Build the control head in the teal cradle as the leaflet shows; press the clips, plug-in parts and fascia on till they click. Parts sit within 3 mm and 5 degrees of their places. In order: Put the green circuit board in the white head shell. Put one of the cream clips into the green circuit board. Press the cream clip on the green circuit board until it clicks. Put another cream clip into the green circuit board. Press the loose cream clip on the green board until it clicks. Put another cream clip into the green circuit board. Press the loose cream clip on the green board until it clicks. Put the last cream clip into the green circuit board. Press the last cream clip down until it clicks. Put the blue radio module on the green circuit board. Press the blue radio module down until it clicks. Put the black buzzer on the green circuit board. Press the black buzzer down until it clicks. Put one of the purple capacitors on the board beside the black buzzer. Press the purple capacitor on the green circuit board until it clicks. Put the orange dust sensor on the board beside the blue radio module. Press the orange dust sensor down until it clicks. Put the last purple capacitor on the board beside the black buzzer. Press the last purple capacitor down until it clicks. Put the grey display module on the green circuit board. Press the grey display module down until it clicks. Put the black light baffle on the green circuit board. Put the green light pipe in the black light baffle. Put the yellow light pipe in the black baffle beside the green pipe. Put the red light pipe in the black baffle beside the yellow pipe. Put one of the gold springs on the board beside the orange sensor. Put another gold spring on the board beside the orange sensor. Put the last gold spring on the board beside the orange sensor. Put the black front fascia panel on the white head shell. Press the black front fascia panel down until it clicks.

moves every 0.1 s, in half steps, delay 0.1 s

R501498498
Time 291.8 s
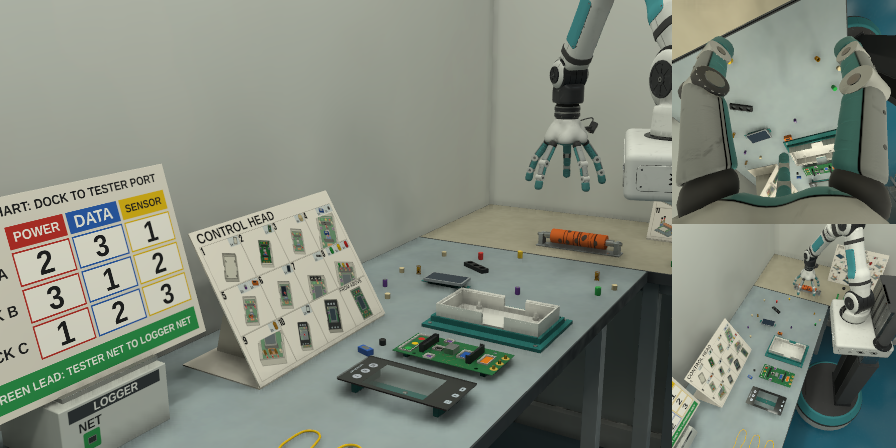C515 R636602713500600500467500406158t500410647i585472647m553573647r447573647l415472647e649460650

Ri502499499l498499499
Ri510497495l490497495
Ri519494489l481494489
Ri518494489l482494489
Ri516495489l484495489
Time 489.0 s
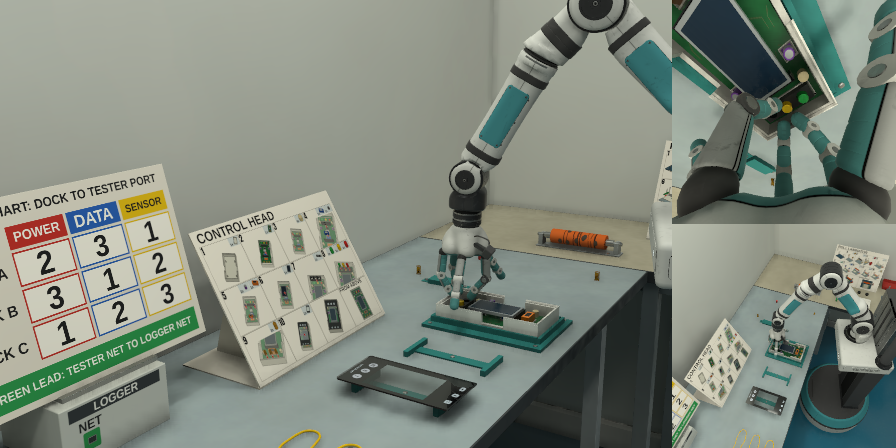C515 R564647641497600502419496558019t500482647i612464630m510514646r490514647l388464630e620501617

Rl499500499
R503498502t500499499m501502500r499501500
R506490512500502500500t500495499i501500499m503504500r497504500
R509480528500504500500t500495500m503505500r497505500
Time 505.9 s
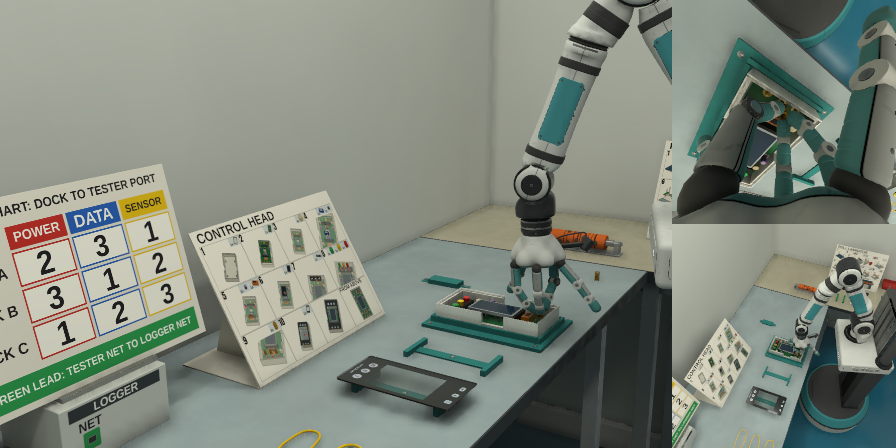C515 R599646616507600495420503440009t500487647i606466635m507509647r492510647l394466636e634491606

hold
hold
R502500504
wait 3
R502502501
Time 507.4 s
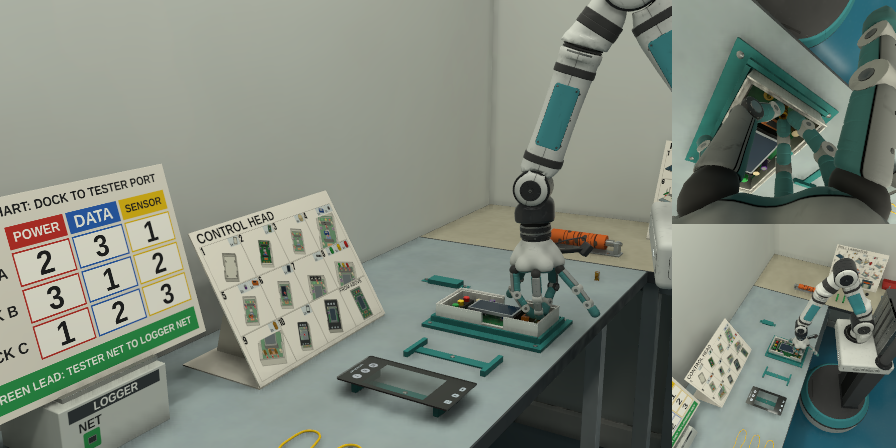C515 R599649616507600495420503440008t500487647i606466635m507509647r492510647l394466636e631493608

hold
hold
R502500501t500502499m499499499l498499499
R502502501t500501500m500499500r501500500l499500500
Rt500499500m500501500r500501500
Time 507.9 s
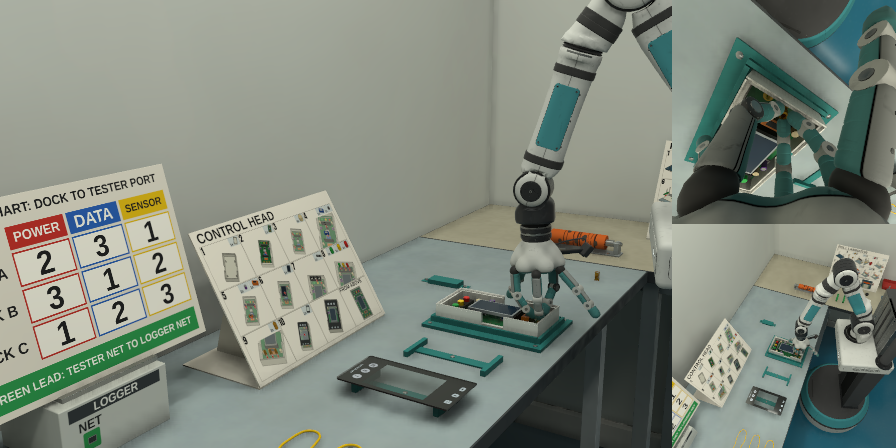C515 R599649616507600495420503440008t500487647i606466635m507509647r493509646l394465635e631493608

Rm500501500r499501500
R502500501t500499500m501502500r498502501l501500501
Rt500499500r498502501
Rt500498500m502502500r497503501
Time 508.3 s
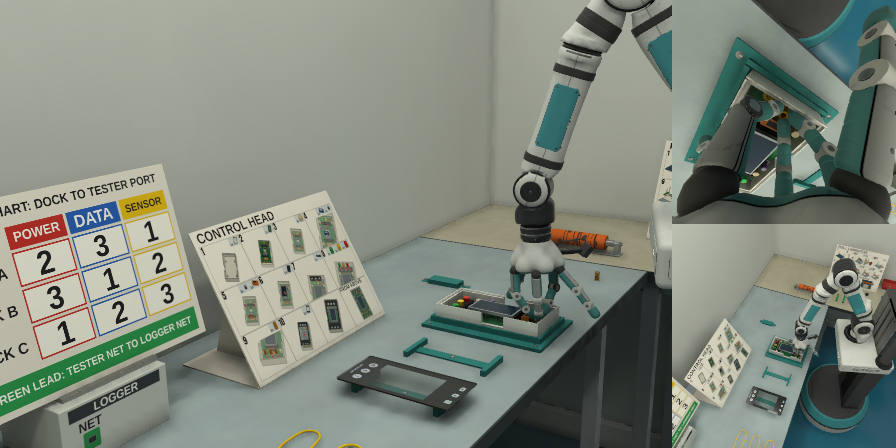C515 R599650616507600495420503440010t500486647i606466635m508510647r493510646l395466636e630493608

R502498501t500498499r496504501
Rm501502500
R502496501m501502500r496504502
R502488501t500501500m501501500r496504502
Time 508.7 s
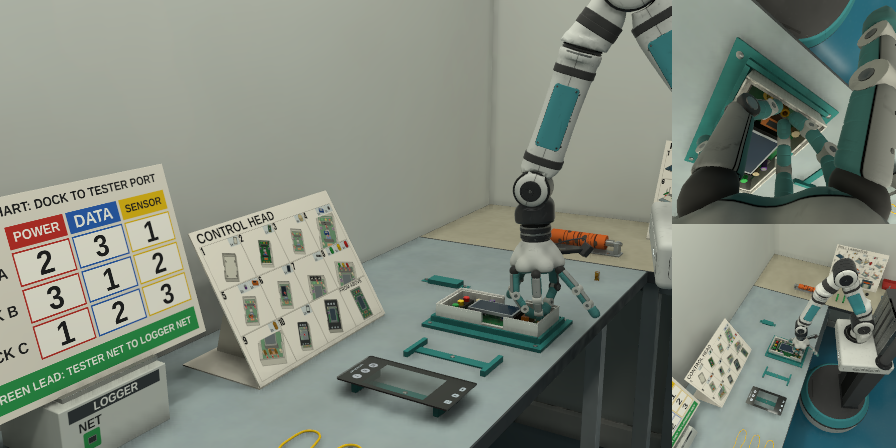C515 R599649616507600495420503440015t500484646i606466635m509512647r491512646l395466636e631493608

R502480501
R502486501i502499498r500500501l498499498
R502494501i504498496r502498500l495499496
Ri505498495l494498495
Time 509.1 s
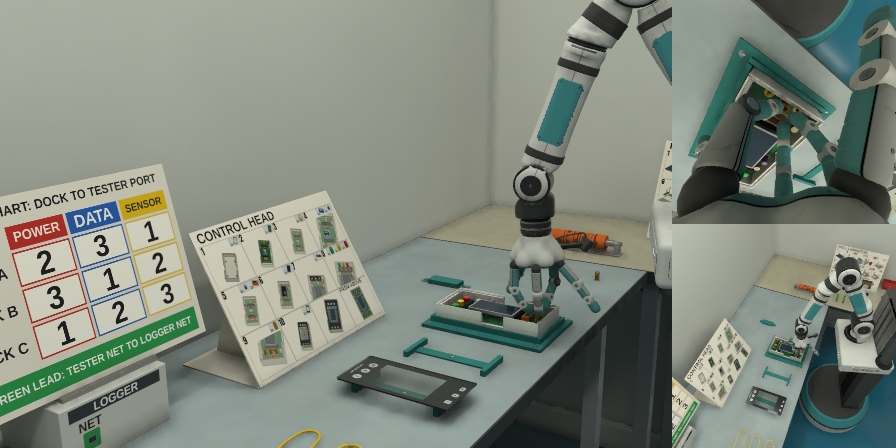C515 R599647616507600495420503440016t500485646i607465634m510512647r489514647l393465634e633491607

Ri505498496m499500500l495498495
R503498502t500498500i504499497m501502499r500501499l497499497
R509492511500504500500t500494501m503504500r498504500l497499497
R519488525502508501500t500493500m504505500r497505500
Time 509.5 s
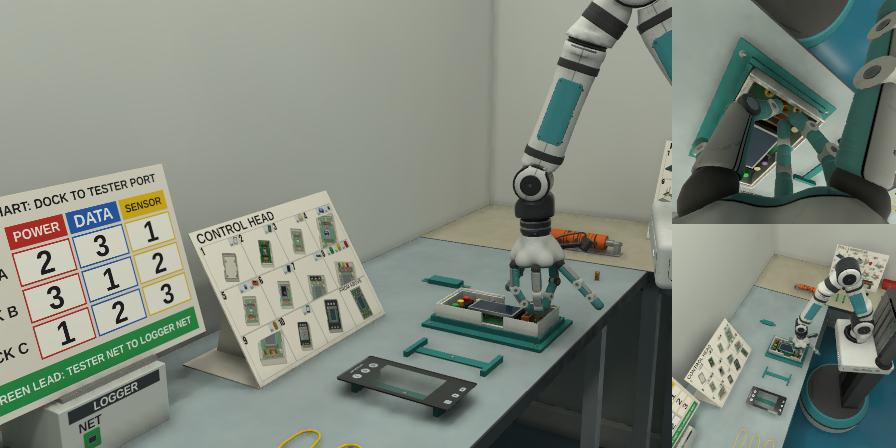C515 R599646617507600495419503441018t500483647i613463629m510514646r490513646l390464632e634491607

R535486551503518502500
R551486574504526501500t500498500
R566492595503530500500
R574496607504534501500
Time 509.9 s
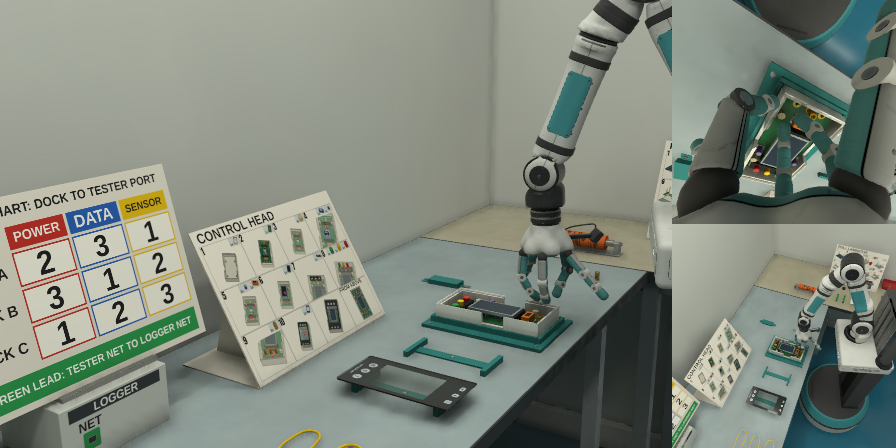C515 R609644632505600496410503456028t500478647i613463629m513517647r488517647l389464631e642489613

R578498612504536501500
R579500611504536501500
R578500613504534501500
R578500613506534499500
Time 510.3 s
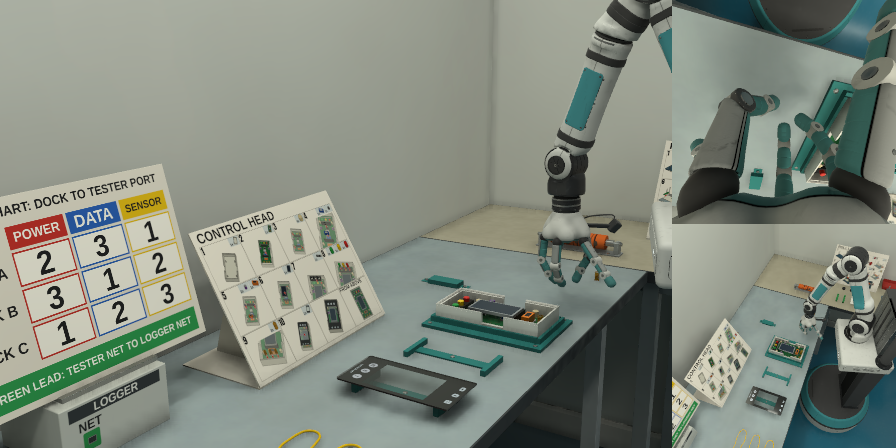C515 R625644656503600496402502482028t500478647i613463629m513518647r487517647l389464631e650489624

R578498613506536499500
R578500613504536501500
R578506613504534501500
R576512609504534501500
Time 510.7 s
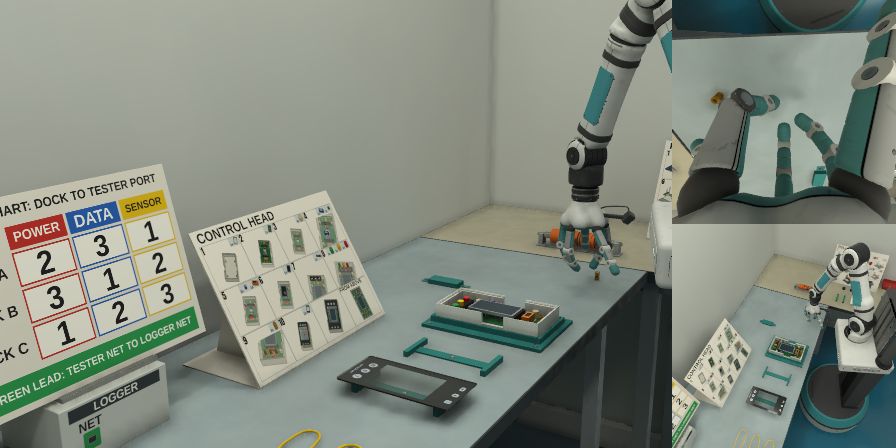C515 R642644681501600498400501508028t500478647i613463629m513518647r487517647l389464631e658493635

R565522596504532501500
R553528578504528501500
R533524550503518500500
R519514525503510500500
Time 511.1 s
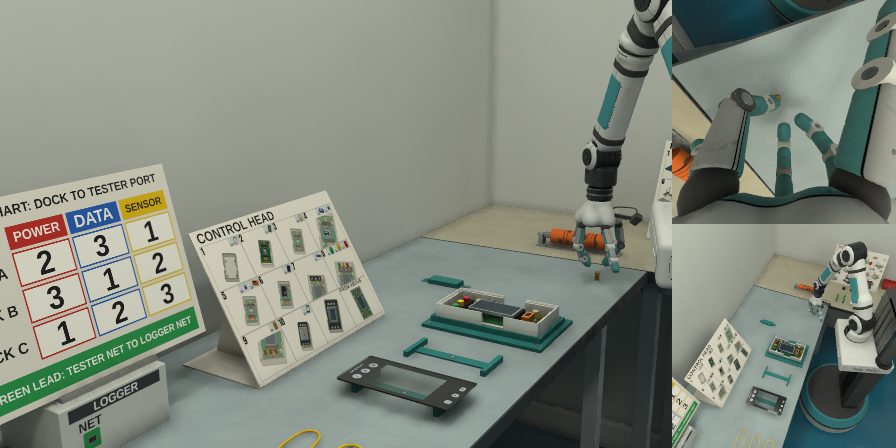C515 R653649698499600499404500528028t500478647i613463629m513518647r487517647l389464631e663499647

R508506510
hold
hold
hold
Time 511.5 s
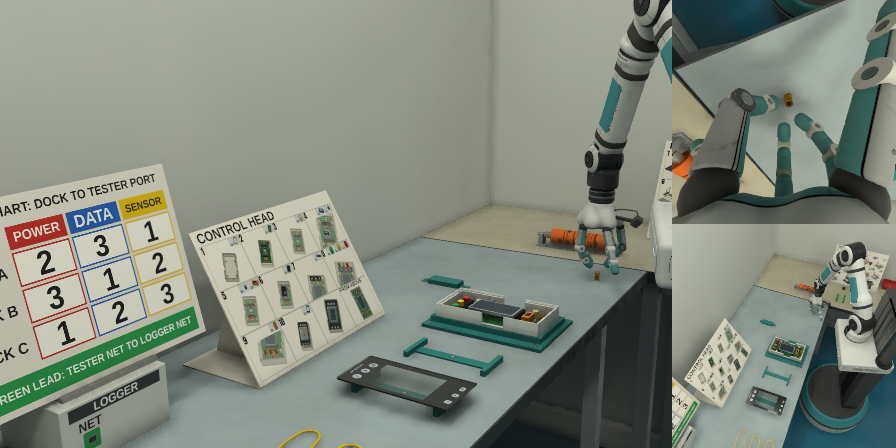C515 R654650700500600500405499530028t500478647i613463629m513518647r487517647l389464631e663500648

hold
hold
R498498496
hold
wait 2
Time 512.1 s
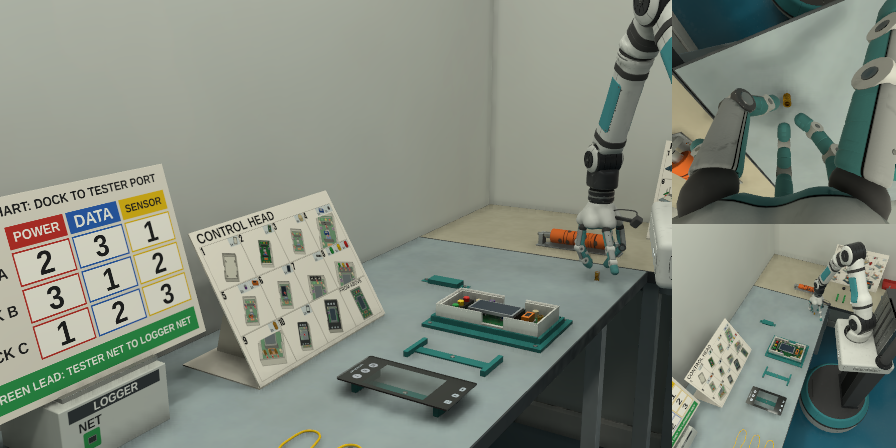C515 R654650699500600500405500530028t500478647i613463629m513518647r487517647l389464631e663500648

R500506493t500504500m498497500r502497500
R499512487t500506500m497496500r503496500
R500518490m497496500r503495500
R500520493t500506500m496496500r503495500
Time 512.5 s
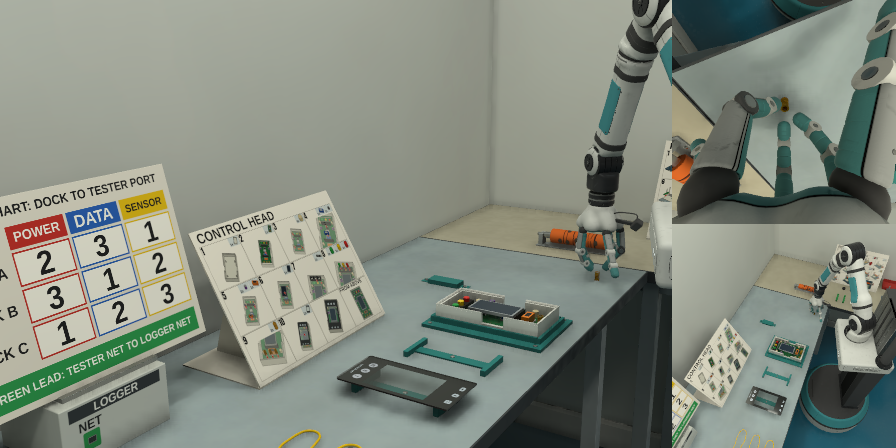C515 R654653698500600500405500530019t500483647i613463629m511515647r490514647l389464631e662501649

R501514496t500505500m496496500r504495500
R500508497t500506500m497495500r504495500
R500502500t500506499m497495499r504495499
Rt500500499m497495499r501499499
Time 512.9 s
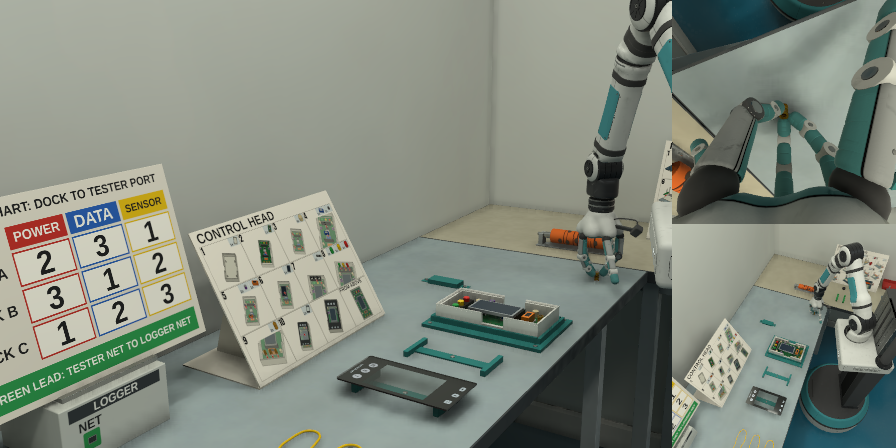C515 R654655697500600500405500530009t500488648i613463629m508510647r493510648l389464631e662502651

Rt500503498m498498499r502497498l499500499
Rt500504498i498500501m498498498r503496497l501500500
Ri497501502r503496498l501500501
Ri498501502
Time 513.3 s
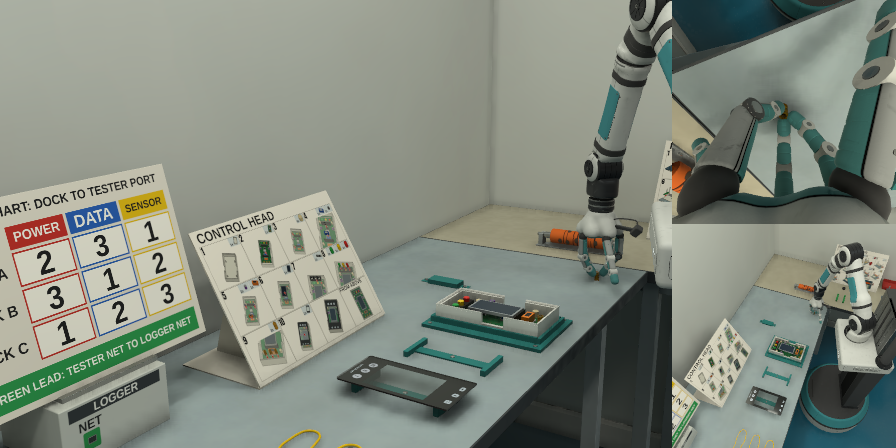C515 R654655697500600500405500530009t500488647i610464631m507510647r493510648l392465633e662502651

Ri496501503l499500499
R500490497
R499480494500498500500
R488462482500492500500i498501501l502501502
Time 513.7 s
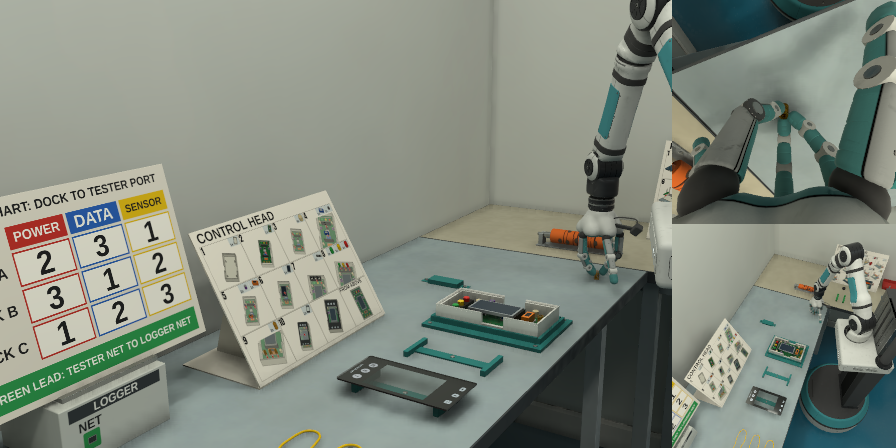C515 R654653697500600500404500529009t500488647i606465634m507510647r493510648l391465632e662501649

R476444464498486499500
R460434438498478499500
R445438418498470499500l500500499
R434456403497466498500
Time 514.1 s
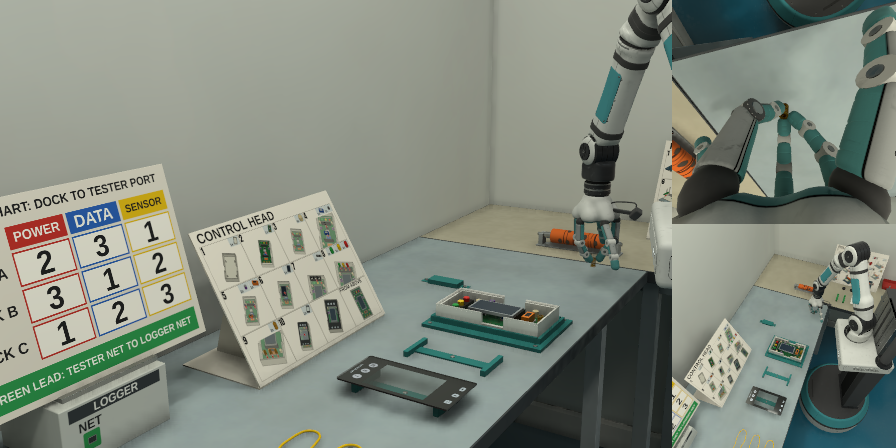C515 R645641685501600500401501513009t500488647i605466635m507510647r493510648l393465634e660491633

R429474395495464497500
R427488391496462499500
R427496391494462501500
R427500391493464500500
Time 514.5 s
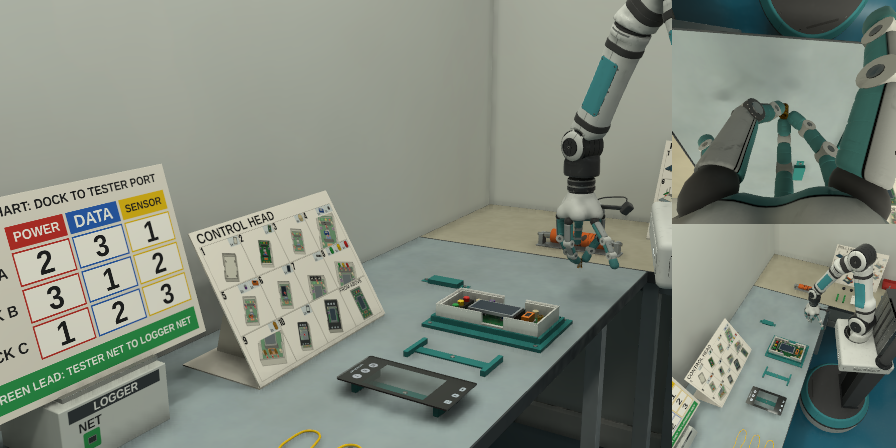C515 R630637661503600498401503485009t500488647i605466635m507510647r493510648l396466637e656487619

R427500391494464498500
R427502391494462501500
R427504391494462501500
R432512399494464501500
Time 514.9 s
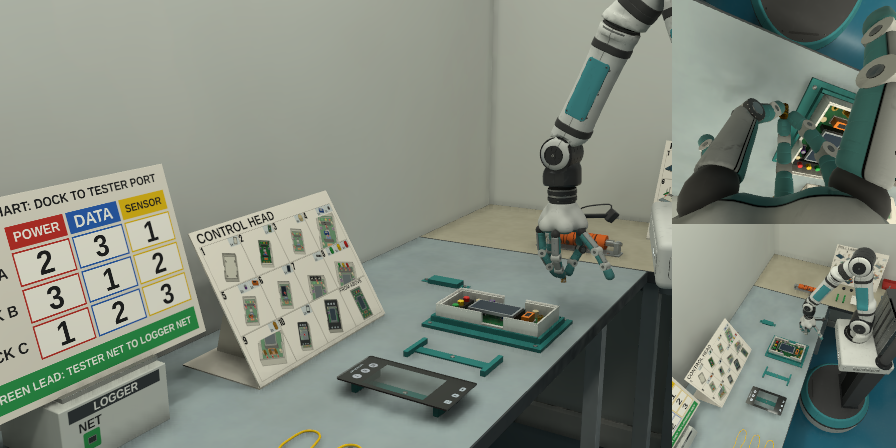C515 R614637638505600496409503458009t500488647i605466635m507510647r493510648l396466637e650486611

R439524409493468500500t500504498m498499499r502495498
R455534432492476501500
R469538457494482501500
R483528479
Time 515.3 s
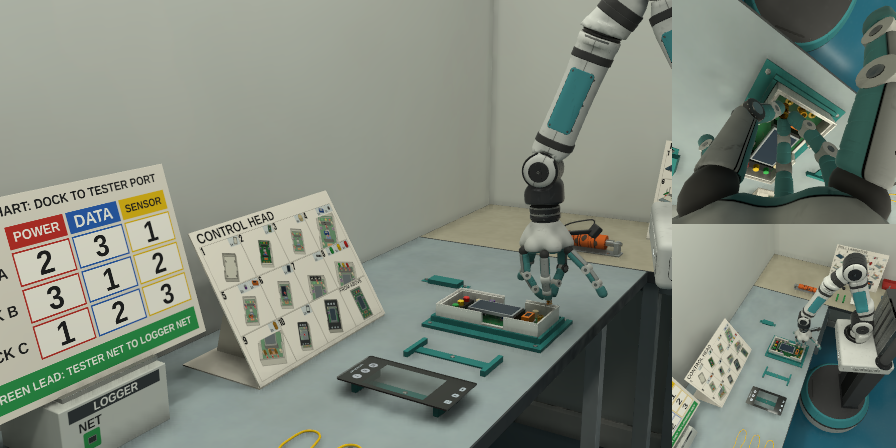C515 R603644622507600494419502441009t500488647i605466635m507510647r493510648l396466637e638489609

R496516492498498503500
hold
R503502502
R502500501
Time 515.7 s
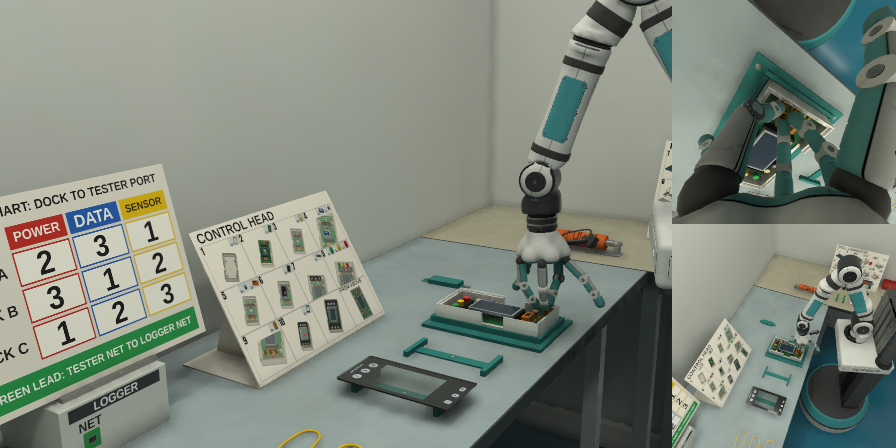C515 R603646621506600494420501441009t500488647i605466635m507510647r493510648l396466637e636490610

hold
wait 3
R503498502
hold
hold
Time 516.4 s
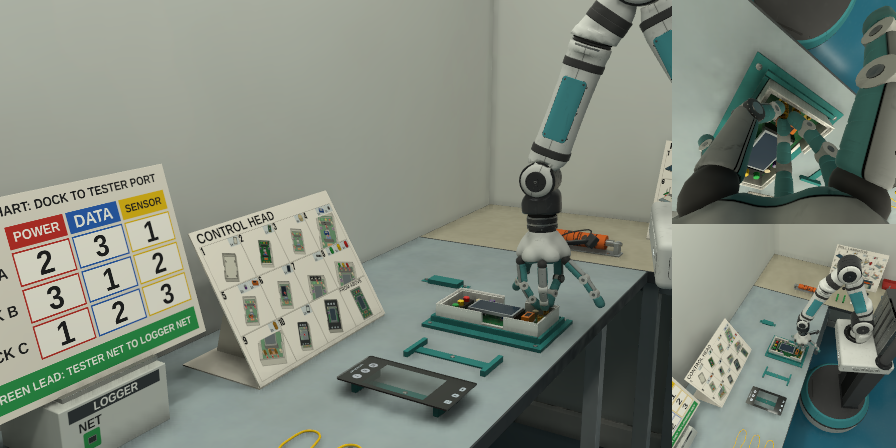C515 R603646621506600493420501441009t500488647i605466635m507510647r493510648l396466637e636490610

R502500501
hold
R502500501
R500504500
R500508500
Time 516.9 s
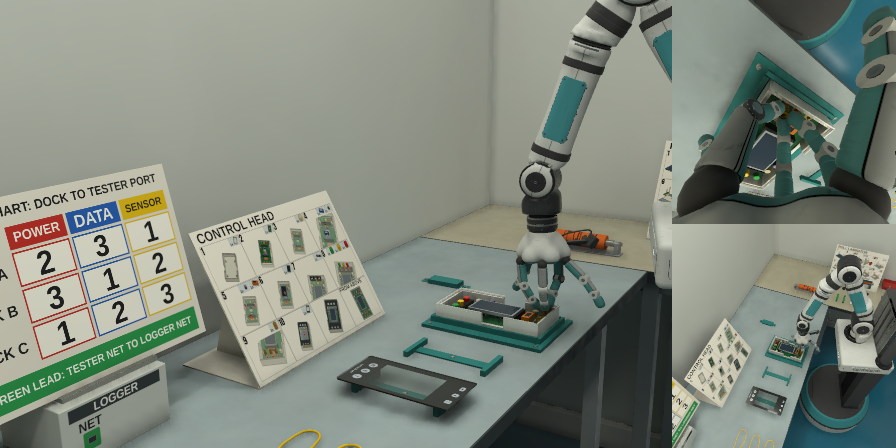C515 R603647621506600493420501441009t500488647i605466635m507510647r493510648l396466637e635491610

R502510501
R502508501
R502506501m499499500r503495497
R502504501
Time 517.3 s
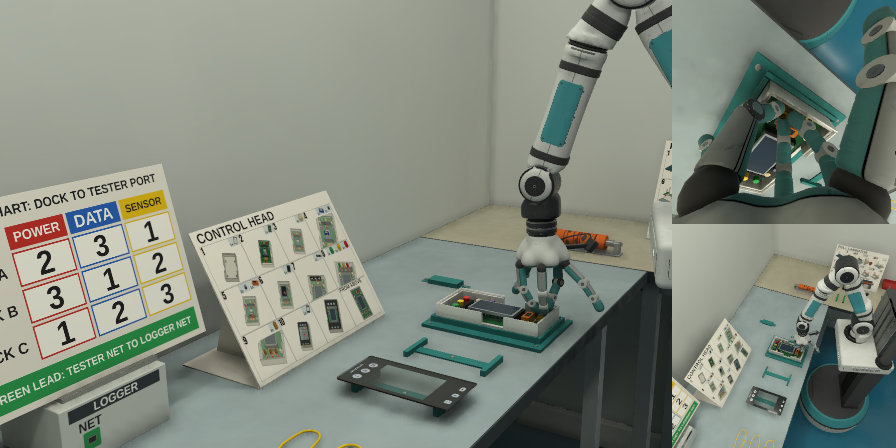C515 R602649621506600493420501441009t500488647i605466635m507510647r493510648l396466637e633492611

hold
R502500501
hold
hold
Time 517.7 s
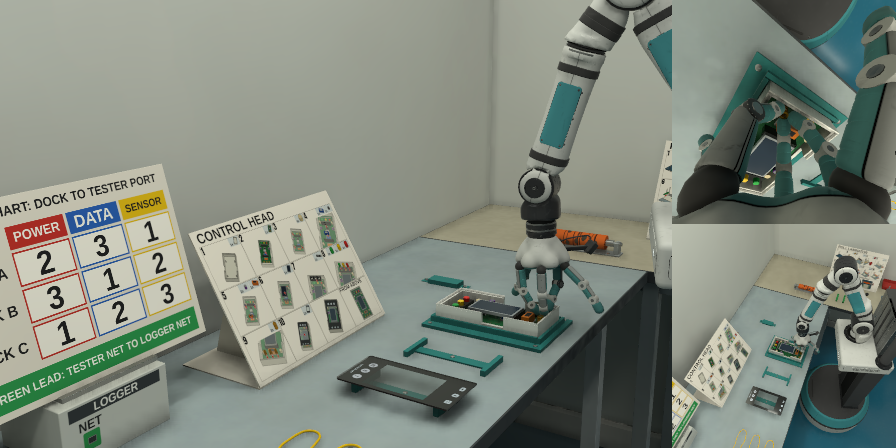C515 R602649622506600493420501441009t500488647i605466635m508510648r493510648l396466637e633492611

R502500501t500503498m499499499r502497498l496499497
R502502501t500501499r501499499l499500499
Rt500499500m500501500r499500500l501500500
Rr499501500l501500501
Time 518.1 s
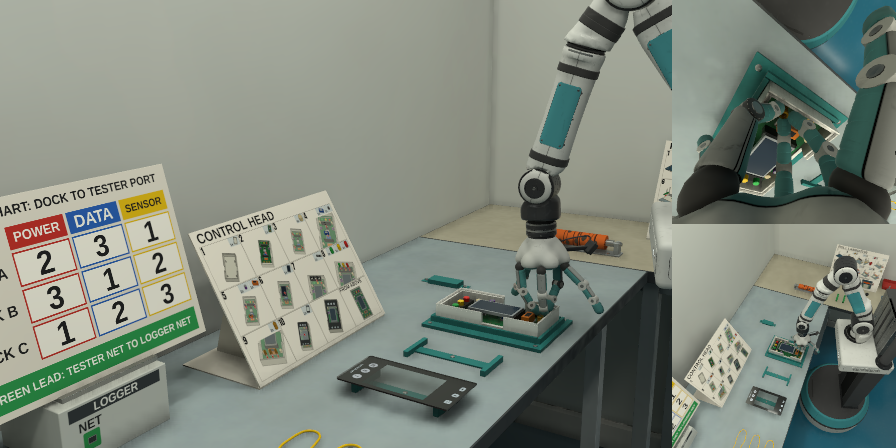C515 R602650622506600493420501441009t500487647i605466635m508510647r493510648l395466636e633492611

Rm501502501l503501502
Rt500499499m501502500r498502500
R502498501t500497500m502503500r497504501l502501502
Rt500496500r496505501
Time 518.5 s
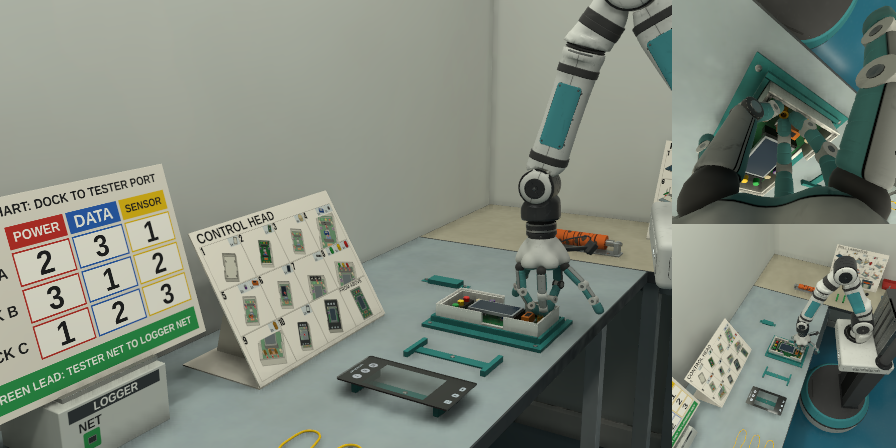C515 R602650622506600493420501441012t500485647i605466635m509512648r493510647l398467638e633492611

Rt500498500r495505501
R500496500r495505502l498499499
R500486500r495506502
R502480501r495505503
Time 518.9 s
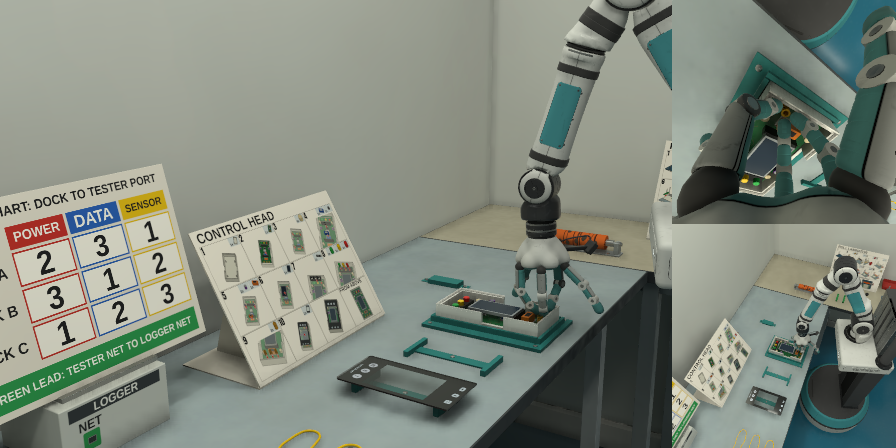C515 R602649622506600493420501441017t500483647i605466635m510513648r491513647l397467638e634492611

R503486500t500501500i502499499r498502501l496499497
Ri504499497m500499499r502498499l494498495
R502498501i505498497m499499499r503497498l492497493
Ri505498496l496498496
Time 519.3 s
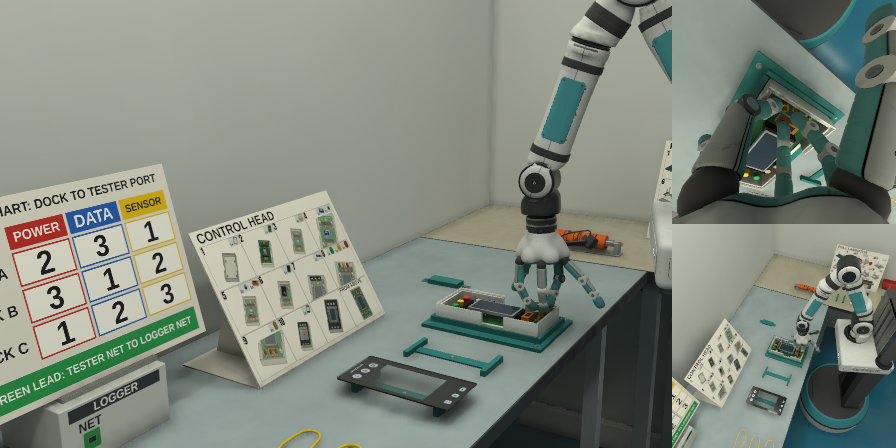C515 R602647621506600494420501441019t500484647i608465633m510513647r489515648l394466635e635491610

Rt500499499m500501500r501499499l496499496
R502490501t500495500m503504500r498503500l496499496
R499482502t500494500i501500499m504505500r497504500l496499496
R484474509500502500500m503504500
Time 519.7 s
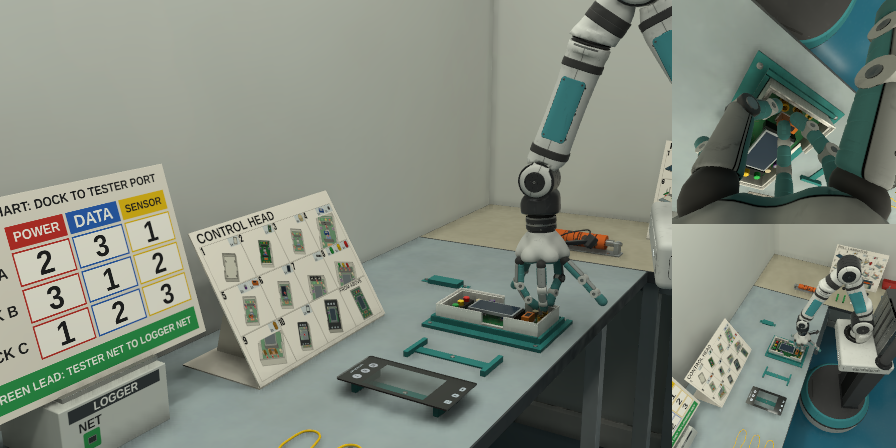C515 R602645622506600494420501441021t500481647i612463630m511515647r489515647l392465634e637490609

R464472521502506501500
R432480535503512502500
R405492549504516501500
R386500559504518501500l496499497
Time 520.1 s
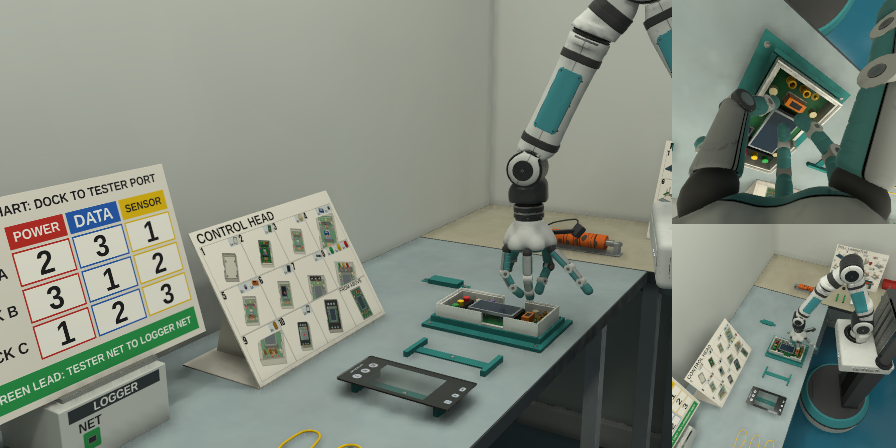C515 R591641627505600495416501446028t500478647i612464629m513517647r487517647l392465634e634492611

R378500564505518503500
R377498565505518506500
R381498563505520506500l497499497
R395498556505518503500
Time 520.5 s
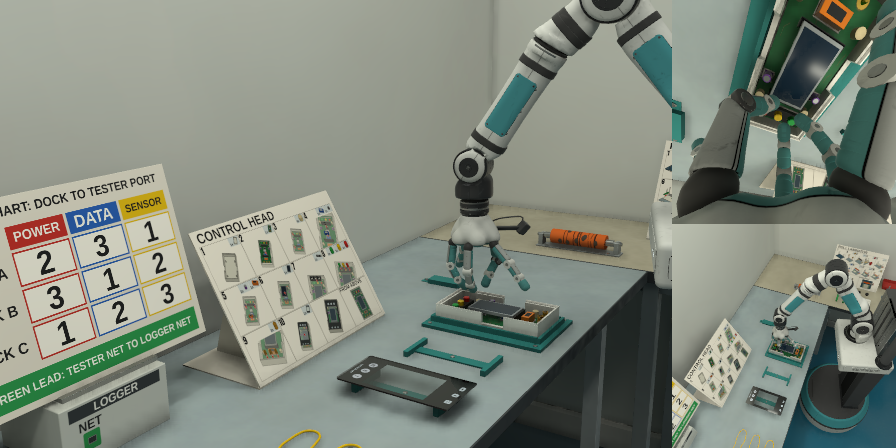C515 R563641641502600498409501458028t500478647i612464629m513518647r487518647l389464631e620501617

R415498545505514503500
R445498530502510504500
R471498517
R490498508500502503500
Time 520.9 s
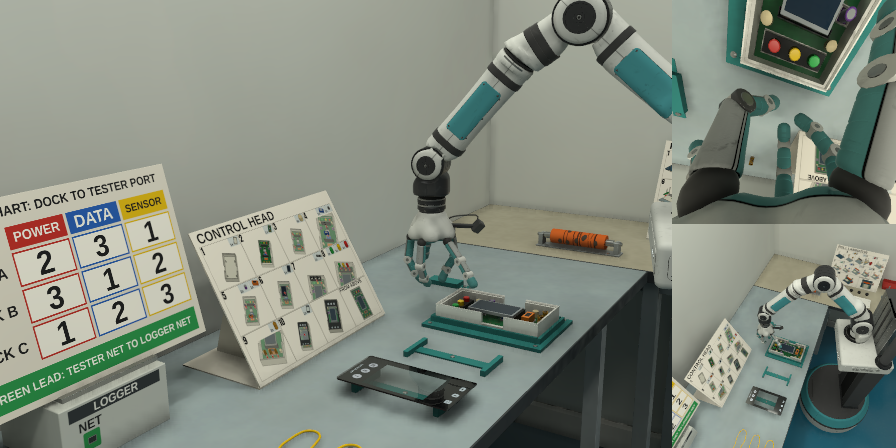C515 R547641650501600500405501467028t500478647i612464629m513518647r487518647l387464629e614508620

hold
hold
B501499500
B506492500
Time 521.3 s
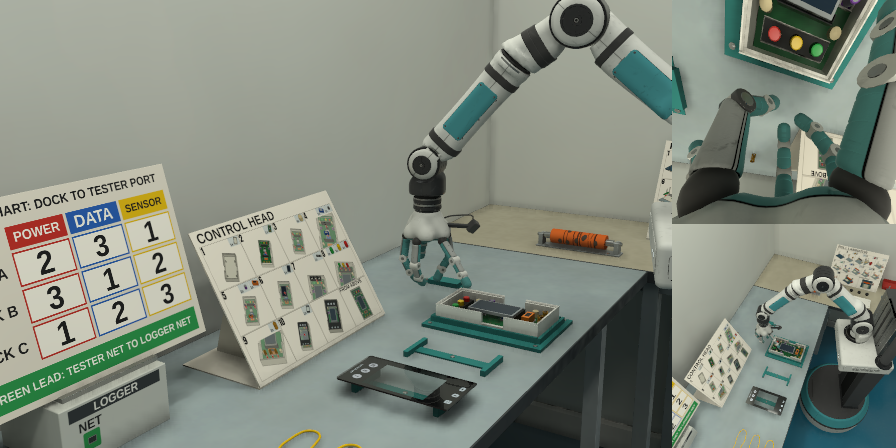C515 R546641650500600500405500468028t500478647i612464629m513518647r487518647l387464629e614508620

B514480500
B520470500
B522468500
B518475500
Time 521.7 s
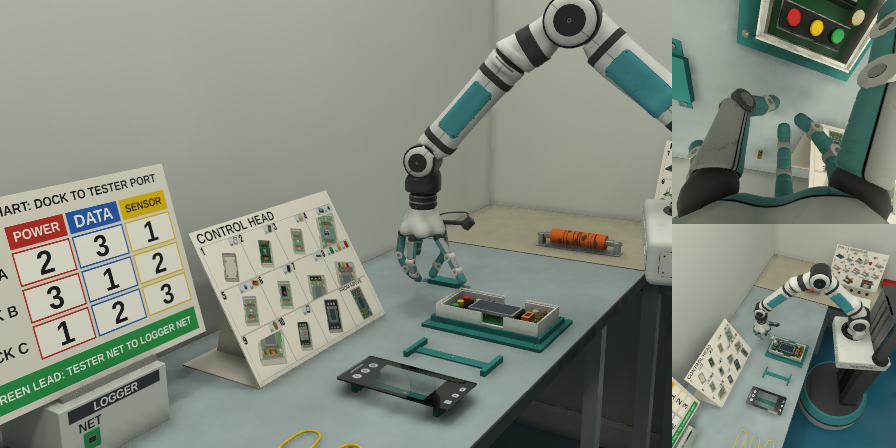C515 R543641662500600500405500468028t500478647i612464629m513518647r487518647l387464629e610508634

R502496494 B509488500
hold
hold
hold
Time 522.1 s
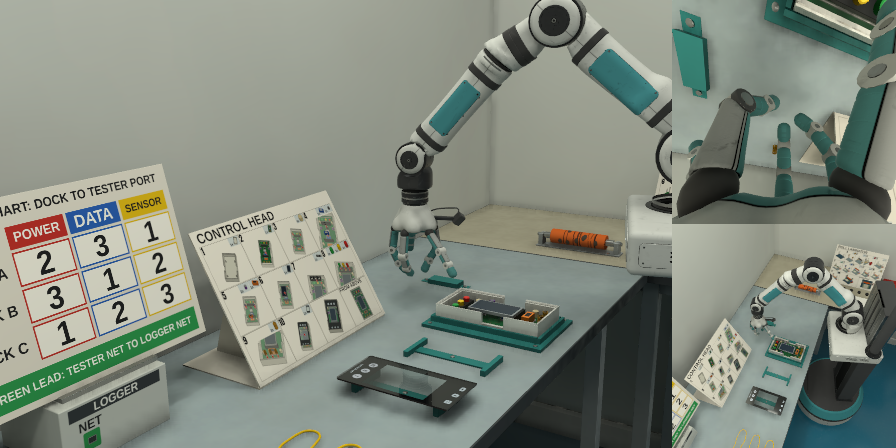C515 R542641667500600500405500468028t500478647i612464629m513518647r487518647l387464629e609508637

hold
hold
hold
hold
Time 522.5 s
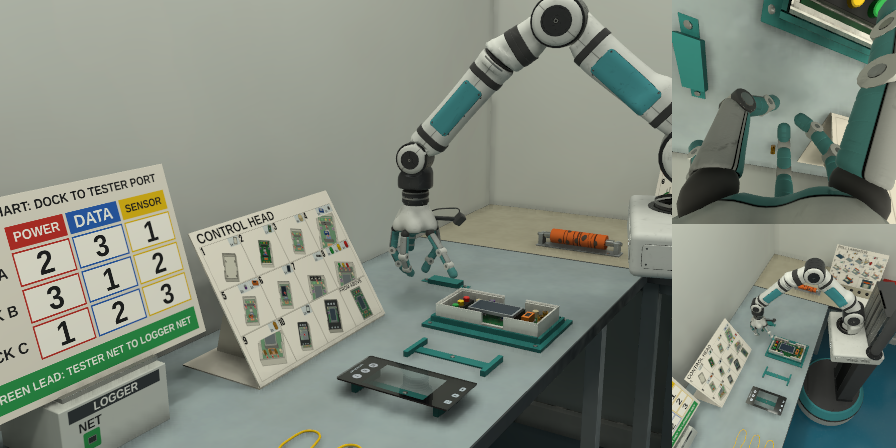C515 R541641667500600500405500468028t500478647i612464629m513518647r487518647l387464629e609508637

R491498506
R475498514
R449500528
R425502541
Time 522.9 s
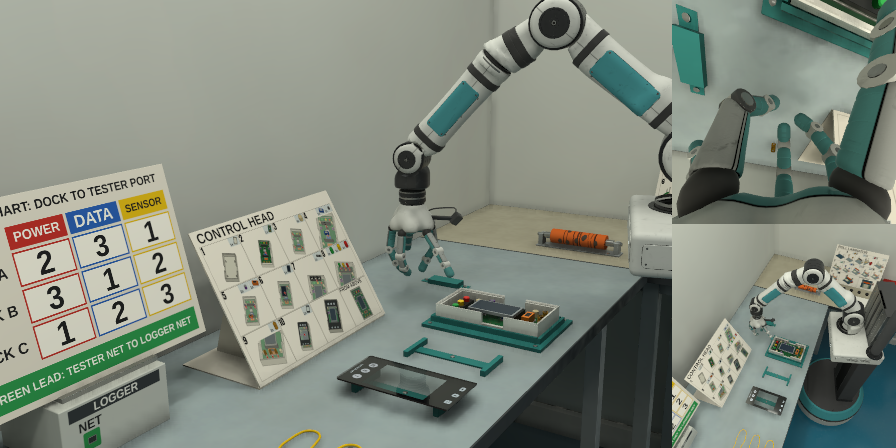C515 R537641669500600500405500468028t500478647i612464629m513518647r487518647l387464629e606512638

R408510548
R400518552
R407528550
R420534544
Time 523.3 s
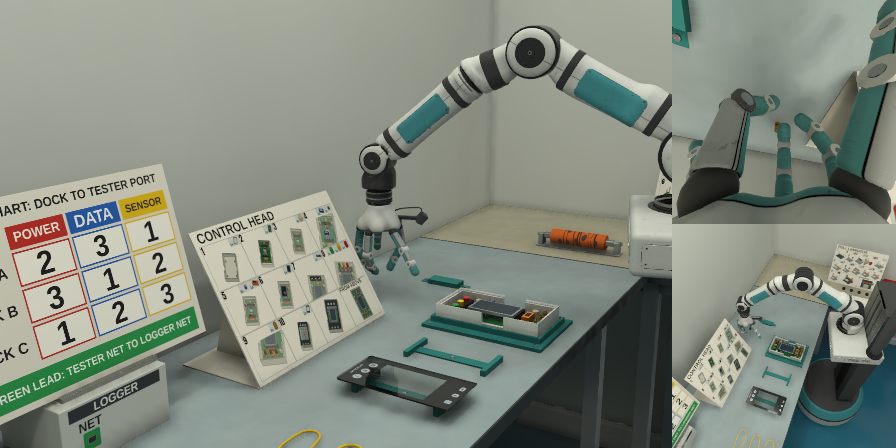C515 R516644680501600499405501468028t500478647i612464629m513518647r487518647l387464629e594532644

R438530533
R462518520
R482508509
hold
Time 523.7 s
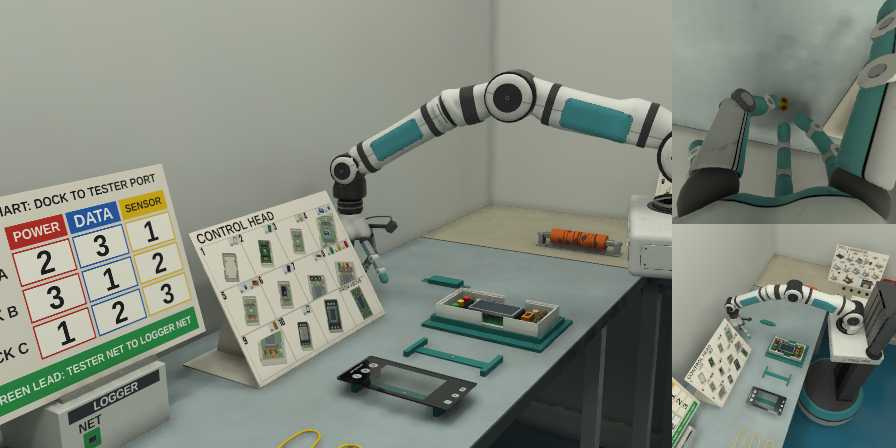C515 R504650686501600500405501468028t500478647i612464629m513518647r487518647l387464629e589547647

hold
hold
hold
R506506499t500503500m499498500r501498500
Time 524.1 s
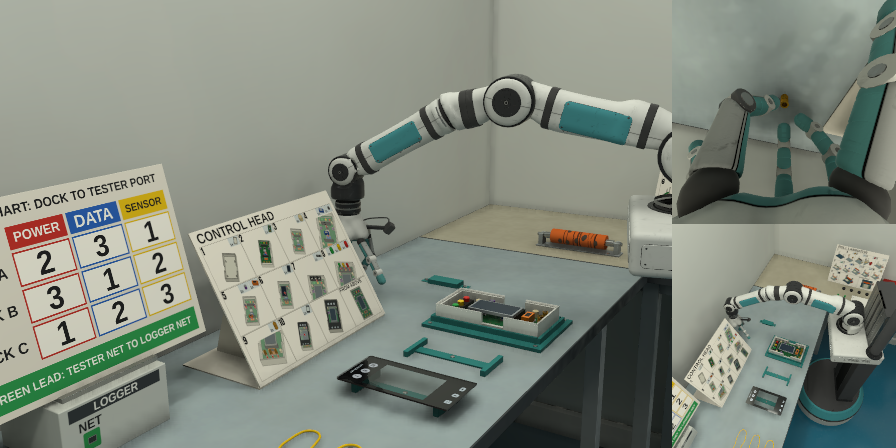C515 R504650686500600500405500468028t500478647i612464629m513518647r487518647l387464629e589547647

R508512499t500506500m497496500r503496500
R507518497m497496500r503496500
R504518498t500506500m497496500r503496500
R503514500t500506500m497495500r504495500
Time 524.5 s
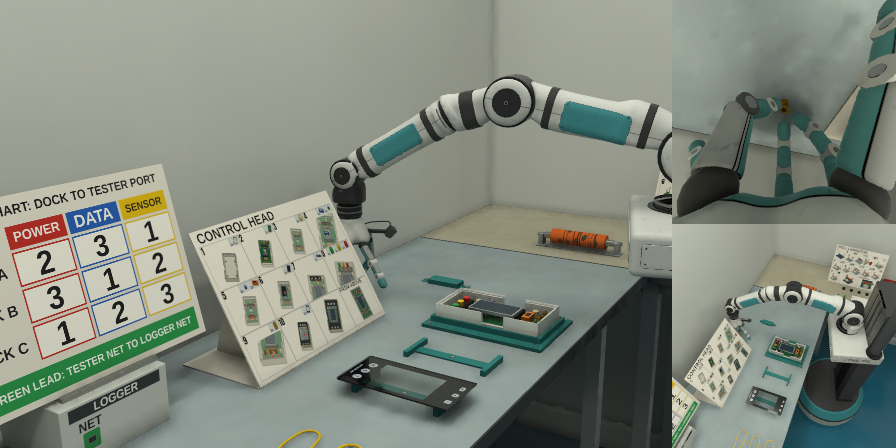C515 R505654685500600500405500468019t500483647i612464629m511514647r489514647l387464629e589548647

R503506500t500506500m497495500
R503502500t500506499m496495499r504495499
Rm496495499r504495499
Rt500504498i499500501m498498498r502497498l501500501
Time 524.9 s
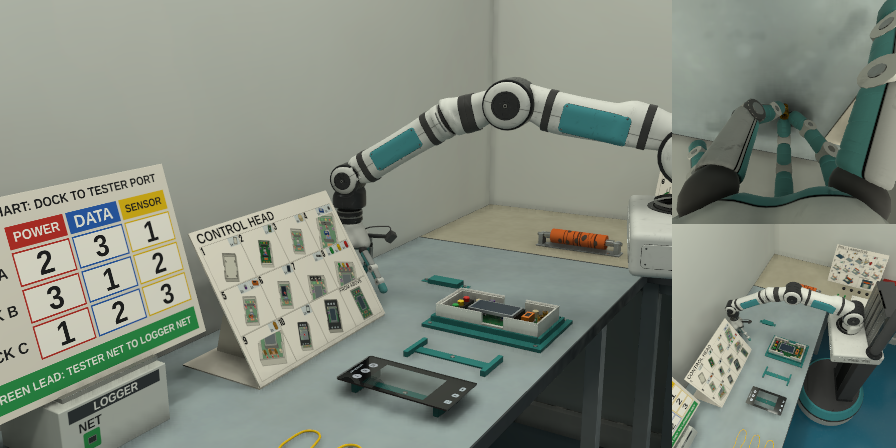C515 R505655685500600500405500468009t500489648i612464629m508510647r492510647l387464629e589548647

Ri497501503l504501503
Ri495502504l504501504
Rt500503498i495502504l504501504
R503496500i496501503l504501503
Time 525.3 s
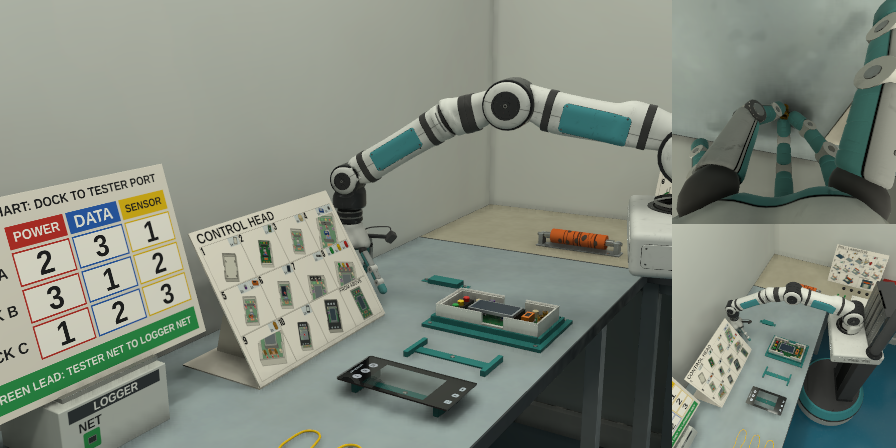C515 R505655685500600500405500468009t500489647i609465633m508510647r492510647l390464632e589548647

R503490500r502498499l501500501
R507478497
R518458488500498500500l501501501
R533442474l500500499
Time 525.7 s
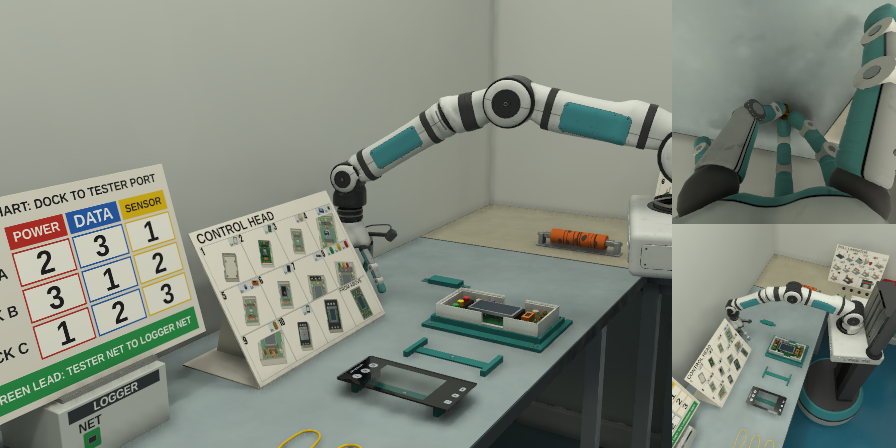C515 R506652685500600500405500468009t500489647i606465635m508510647r492510647l392465633e590543646

R555442456500496497500
R575452438499494494500l501500501
R587470427499492494500
R596486421499492494500
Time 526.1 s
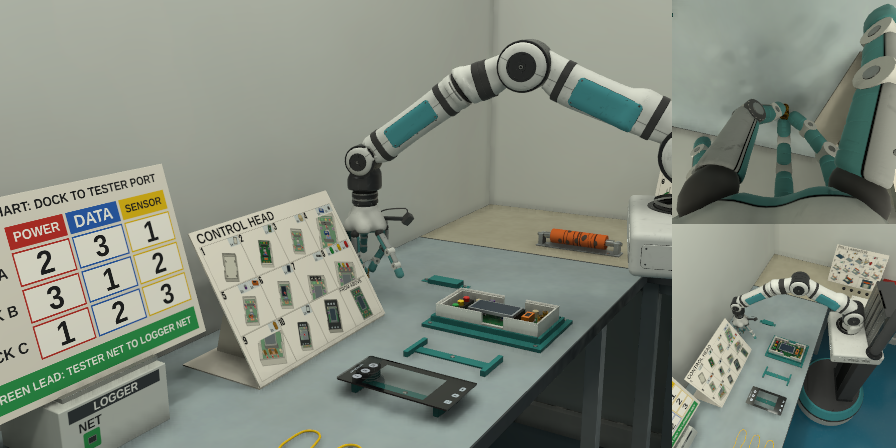C515 R519641674502600500407502464009t500489647i606465635m508510647r492511647l392465634e598521639

R599496420499494494500r502497498l500500499
R598498419499494494500
R598498419499492494500
R599498420497492493500l501500501
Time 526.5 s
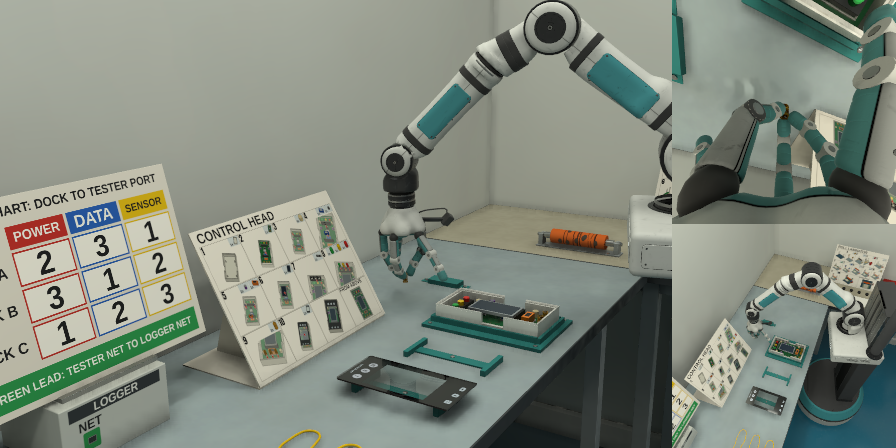C515 R540641656505600500409505459009t500489647i606465635m508510647r492510647l394465634e608506631

R599498420496492495500
R598498419498492496500
R596498421499494494500
R596498421497494493500
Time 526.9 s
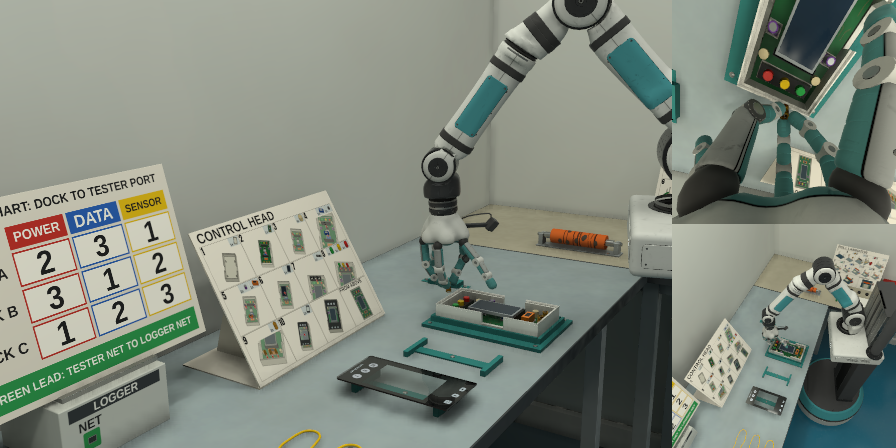C515 R562641638508600500412507454009t500489647i606465635m508510647r492510647l395465635e618497622

R596498421496492495500
R598500422498492496500
R592504427499494494500
R582508435496494495500
